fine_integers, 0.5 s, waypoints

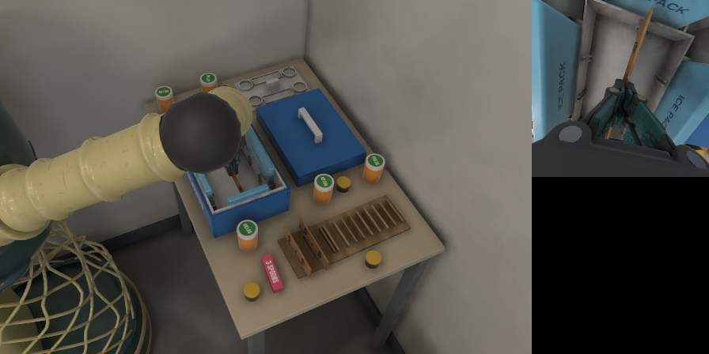R 635 -148 85, 1 -1 -100, 99 -11 1, 2. Base. Camera 278 -939 1161, 31 52 -79, 86 -51 0
63466,-14827,8515,23364,20865,-6,198,0,0,0

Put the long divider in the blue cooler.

63450,-14902,6080,23364,20867,-6,0,1,1,3
